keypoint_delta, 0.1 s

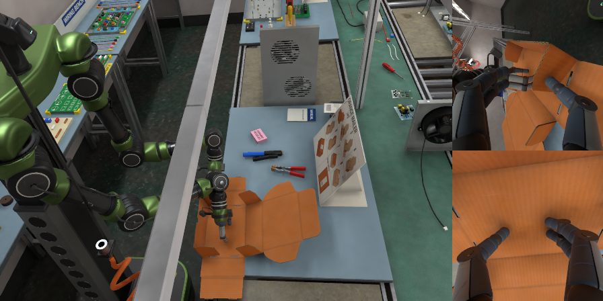R -146 1322 919, 7 100 1, 7 -1 100, 59, tips 0 -39 145, 12 36 146, -12 38 147. L -192 1245 1051, -11 43 -90, 5 90 43, 59, tips 0 38 145, 12 -38 147, -12 -38 146. Base. Camera 1342, -8 69 72, 99 11 0

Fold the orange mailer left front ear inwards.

R498511499501502499502500507t500503501i500509501m500499500 L498515454478499506469509509t500499500i500500500m500500500 B500500500
